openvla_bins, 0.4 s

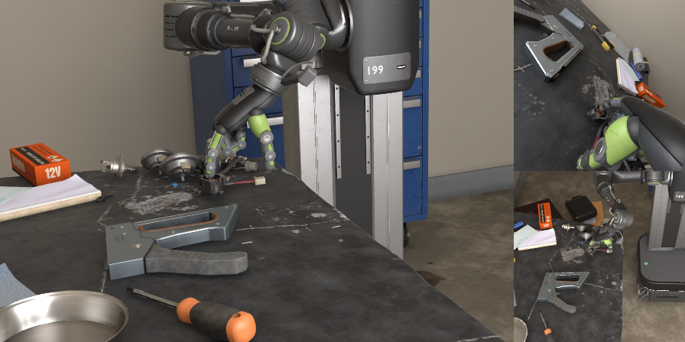R -22 -10 1353, 14 94 31, -98 18 -9, 50, tips 17 10 115, 31 104 107, 6 47 62, -12 43 57, -27 43 54. Camera 429, -5 -95 -30

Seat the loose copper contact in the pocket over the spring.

129 130 128 128 128 128 153 128 128 128 128 128 128 128 128 128 128 128 128 128 128 128
